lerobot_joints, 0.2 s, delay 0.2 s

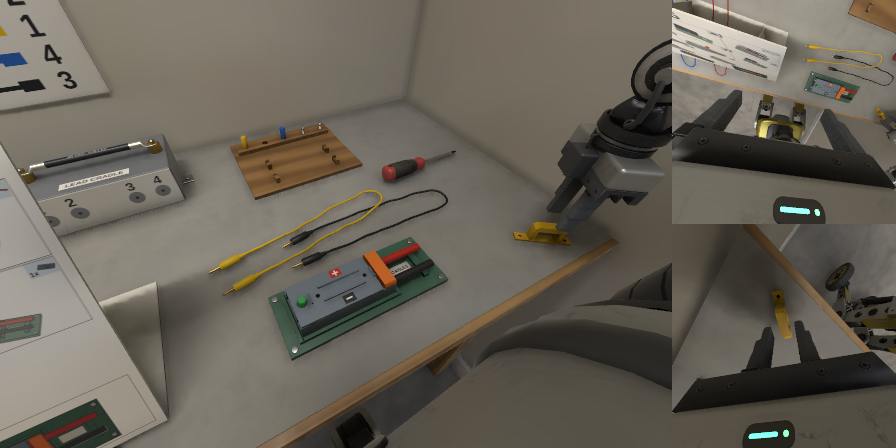R joints 95 121 -90 123 -89 96 -49, 201 -496 61, 0 0 -100, -78 62 0, 30. L joints 156 18 -113 80 -30 104 -123, 335 70 394, 0 0 -100, 0 -100 0, 110. Torso joints 340. Base. Head -30 47. Camera 109 -40 373, 59 -34 -73, -50 -86 0
{"right_j1.pos": 95.4, "right_j2.pos": 121.2, "right_j3.pos": -89.6, "right_j4.pos": 123.4, "right_j5.pos": -89.4, "right_j6.pos": 95.5, "right_j7.pos": -49.4, "right_grip.pos": 27, "left_j1.pos": 155.8, "left_j2.pos": 17.5, "left_j3.pos": -112.8, "left_j4.pos": 79.7, "left_j5.pos": -30.1, "left_j6.pos": 104.3, "left_j7.pos": -123.1, "left_grip.pos": 100, "t1.pos": 340.2, "forward.pos": 0.0, "left.pos": 0.0, "turn_left.pos": 0.0, "pan.pos": -30.3, "tilt.pos": 47.1}

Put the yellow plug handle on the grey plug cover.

{"right_j1.pos": 93.6, "right_j2.pos": 121.4, "right_j3.pos": -94.5, "right_j4.pos": 123.5, "right_j5.pos": -92.3, "right_j6.pos": 89.6, "right_j7.pos": -49.4, "right_grip.pos": 27, "left_j1.pos": 155.8, "left_j2.pos": 17.6, "left_j3.pos": -112.8, "left_j4.pos": 79.7, "left_j5.pos": -30.1, "left_j6.pos": 104.3, "left_j7.pos": -123.1, "left_grip.pos": 100, "t1.pos": 340.2, "forward.pos": 0.0, "left.pos": 0.0, "turn_left.pos": 0.0, "pan.pos": -30.3, "tilt.pos": 47.0}
